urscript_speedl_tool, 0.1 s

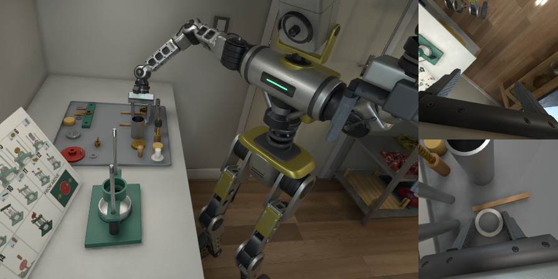R -195 719 1100, 6 90 -43, -99 0 -14, 55. L 262 204 303, 0 100 0, 68 0 -73, 110. Base. Camera 739, 10 57 81, 99 -17 0

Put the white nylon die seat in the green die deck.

speedl(in_tool([0.045, 0.006, -0.079, 0.00, 0.00, 0.00]), a=5) # right
rq_move(133) # right
speedl(in_tool([0.000, 0.000, 0.000, 0.00, 0.00, 0.00]), a=5) # left
rq_move(0) # left
set_base([0.000, 0.000, 0.00])
